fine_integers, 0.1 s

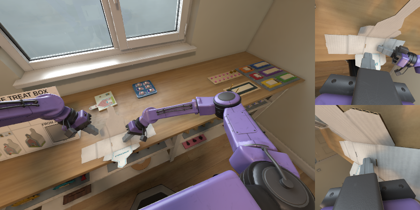R 447 52 15, -6 75 -66, 6 -66 -75, 0. L 473 168 123, -7 -36 -93, 10 -93 35, 0. Base. Head -19 49. Camera 122 -25 622, 62 -21 -75, -33 -95 0
44717,5239,1509,-22902,-931,359,0,47319,16784,12333,27730,1219,-1192,0,0,0,0,-3314,8524

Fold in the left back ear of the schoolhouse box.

44677,5197,714,-23043,-937,422,0,48404,20283,7039,26052,1066,49,28,-6,1,0,-3314,8524
